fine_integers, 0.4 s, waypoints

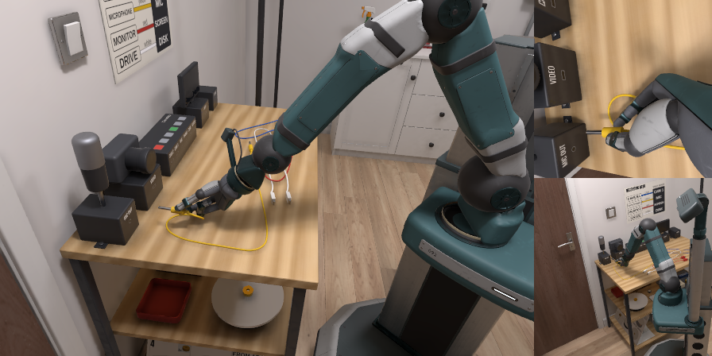R 461 -449 52, 87 -42 -28, -42 -29 -86, 2, tips 15 33 125, 16 56 125, 7 45 64. Base. Camera 750 77 525, -60 -58 -55, -72 69 5
46072,-44919,5211,-15937,15736,-15949,224,1540,3309,12451,1612,5596,12547,660,4470,6357,0,0,0

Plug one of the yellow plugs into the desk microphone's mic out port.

51115,-44782,4092,-15040,16447,-15176,60,1655,4319,12155,1748,4602,12266,659,4470,6280,23,0,4
